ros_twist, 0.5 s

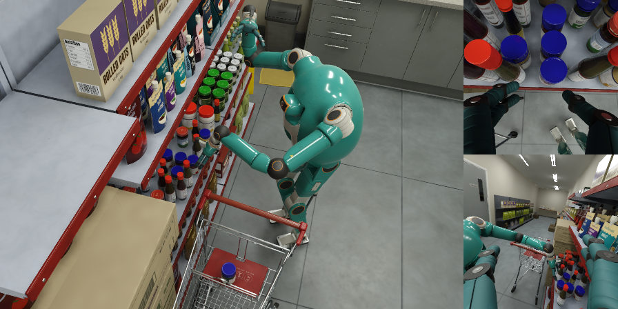R 300 -242 1330, 31 95 -7, 94 -29 20, 126, tips 0 -75 146, 12 74 147, -12 74 147. L 588 41 886, 37 -23 -90, -51 -86 0, 68, tips 0 43 145, 12 -42 146, -12 -42 147. Base. Camera 832 1385 2412, -19 -65 -74, -97 25 3

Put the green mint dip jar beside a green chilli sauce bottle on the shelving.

right_twist: {linear: {x: 0.000, y: 0.000, z: 0.000}, angular: {x: 0.00, y: 0.00, z: 0.00}}
right_gripper: {position: 0.126}
right_thumb: {thumb_x: 0.000, thumb_y: 0.000, thumb_z: 0.000}
right_index: {index_x: 0.000, index_y: 0.000, index_z: 0.000}
right_middle: {middle_x: 0.000, middle_y: 0.000, middle_z: 0.000}
left_twist: {linear: {x: -0.025, y: 0.198, z: 0.088}, angular: {x: -0.02, y: -0.08, z: 0.67}}
left_gripper: {position: 0.068}
left_thumb: {thumb_x: 0.000, thumb_y: 0.000, thumb_z: 0.000}
left_index: {index_x: 0.000, index_y: 0.000, index_z: 0.000}
left_middle: {middle_x: 0.000, middle_y: 0.000, middle_z: 0.000}
cmd_vel: {linear: {x: 0.000, y: 0.000}, angular: {z: 0.000}}
